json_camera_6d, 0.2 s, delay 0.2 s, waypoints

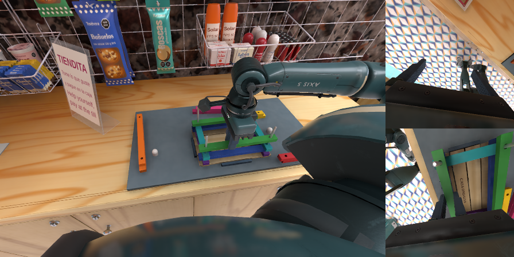R 111 39 488, 0 69 72, -17 -71 68, 19. L -566 88 107, 0 70 71, 83 -40 39, 110. Base. Head -34 46. Camera 475, 0 -70 -71
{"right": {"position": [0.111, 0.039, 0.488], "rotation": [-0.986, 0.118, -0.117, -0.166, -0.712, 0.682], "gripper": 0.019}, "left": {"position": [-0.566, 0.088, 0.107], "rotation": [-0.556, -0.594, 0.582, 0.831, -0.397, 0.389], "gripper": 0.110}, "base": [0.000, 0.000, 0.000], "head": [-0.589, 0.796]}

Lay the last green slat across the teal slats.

{"right": {"position": [0.111, 0.053, 0.501], "rotation": [-0.987, 0.112, -0.114, -0.159, -0.714, 0.682], "gripper": 0.000}, "left": {"position": [-0.566, 0.088, 0.107], "rotation": [-0.556, -0.594, 0.581, 0.831, -0.397, 0.389], "gripper": 0.110}, "base": [0.000, 0.000, 0.000], "head": [-0.589, 0.796]}
